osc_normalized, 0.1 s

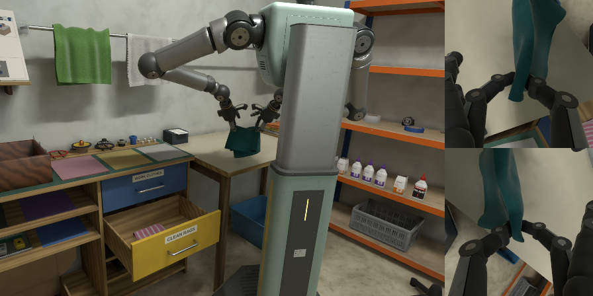R 395 26 951, 55 28 -79, 83 -13 54, 0, tips 0 -11 144, 23 88 140, 0 7 145, -23 88 141. L 406 141 949, 44 -42 -79, -84 13 -53, 1, tips 0 10 144, 23 -77 145, 0 -8 146, -23 -87 141. Base. Camera -1039 490 1286, 94 -19 -29, -18 -98 6

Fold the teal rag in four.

[0.013, 0.003, -0.017, 0.003, 0.011, -0.011, 1.00, 0.000, 0.000, 0.000, 0.000, 0.000, 0.000, 0.000, 0.000, 0.000, 0.000, 0.000, 0.000, 0.018, 0.007, -0.015, 0.000, 0.000, 0.000, 1.00, 0.000, 0.000, 0.000, 0.000, 0.000, 0.000, 0.000, 0.000, 0.000, 0.000, 0.000, 0.000, 0.000, 0.000, 0.000]
